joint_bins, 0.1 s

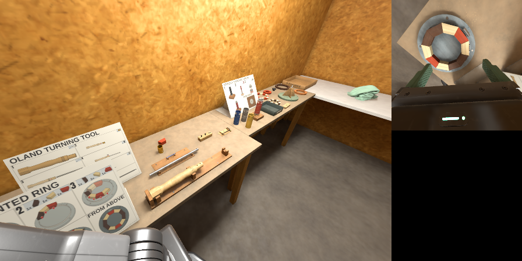R joints -63 48 55 0 77 9, 402 528 182, 0 -1 -100, 81 -58 0, 110. Torso joints 453. Base. Camera -101 -50 689, 63 -49 -60, -61 -79 0

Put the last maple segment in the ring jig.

128 128 128 128 128 128 255 128 128 128 128
